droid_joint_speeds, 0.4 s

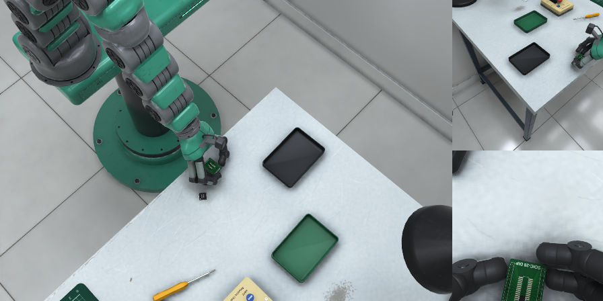R joints -6 5 0 37 3 -5 73, 562 -167 856, 54 4 -84, 30 -94 14, 24, tips 0 -24 130, 12 15 130, -12 20 131. L joints 29 -6 23 34 1 14 26, 444 191 1142, 57 -52 -64, -67 -74 0, 126, tips 0 75 145, 12 -74 147, -12 -74 147. Camera 884 -450 1963, -29 28 -92, 71 70 -1

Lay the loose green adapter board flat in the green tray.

[0.00, 0.00, 0.00, 0.00, 0.00, 0.00, 0.00, 0.83, 0.000, 0.000, 0.000, 0.000, -0.014, 0.000, 0.000, 0.000, 0.000, 0.00, 0.00, 0.00, 0.00, 0.00, 0.00, 0.00, 0.00, 0.000, 0.000, 0.000, 0.000, 0.000, 0.000, 0.000, 0.000, 0.000]
